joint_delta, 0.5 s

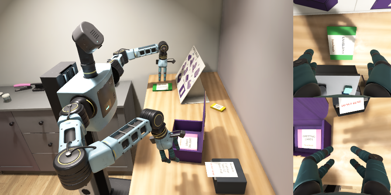R joints 96 68 -94 128 -98 72 -29, 447 -196 976, 31 17 -94, 3 -99 -17, 40, tips 19 -28 131, 19 28 131, -19 28 131, -19 -28 131. L joints 114 107 -106 91 -97 102 -99, 292 613 956, -8 -1 -100, 12 -99 0, 112, tips 18 73 127, 19 -74 127, -19 -74 127, -19 74 127. Torso joints 682. Base. Camera 526 -848 1643, -21 84 -51, 98 19 -9

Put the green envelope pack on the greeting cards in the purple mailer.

R500500500500500500500501t500500500i500501499m500501500r500500500 L477510450502503428499500t500496502i500505503m500505503r500494503
